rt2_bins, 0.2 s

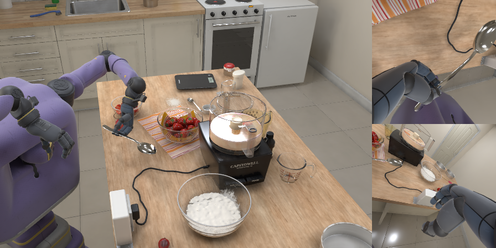R 365 -25 261, 0 0 -100, 97 26 0, 44, tips 17 11 106, 26 70 106, 7 70 106. L 321 284 133, -10 -98 -18, -10 -17 98, 0, tips 17 -33 105, 26 -45 106, 7 -45 106. Camera 1150 -587 948, -42 72 -55, 86 51 0

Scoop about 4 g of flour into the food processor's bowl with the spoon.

0 128 128 128 128 128 128 120 128 128 128 128 128 128 128 128 128 130 127 129 128 128 130 255 128 128 128 128 128 128 128 128 128
